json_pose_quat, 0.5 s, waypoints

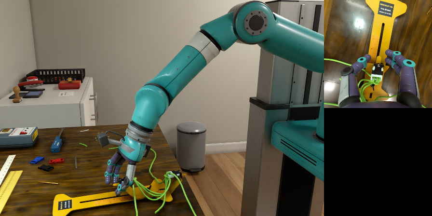R 28 -571 790, 5 -42 -90, -94 -33 10, 29, tips 0 -22 122, 10 22 123, -10 21 123. Camera 659 -571 1149, -95 17 -26, 17 99 0
{"arm": {"position": [0.028, -0.571, 0.790], "rotation": [0.164, 0.802, -0.556, 0.144], "gripper": 0.029, "thumb": [0.000, -0.022, 0.122], "index": [0.010, 0.022, 0.123], "middle": [-0.010, 0.021, 0.123]}}

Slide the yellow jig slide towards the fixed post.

{"arm": {"position": [0.028, -0.569, 0.794], "rotation": [0.162, 0.803, -0.556, 0.143], "gripper": 0.034, "thumb": [0.000, -0.027, 0.123], "index": [0.010, 0.026, 0.123], "middle": [-0.010, 0.026, 0.123]}}
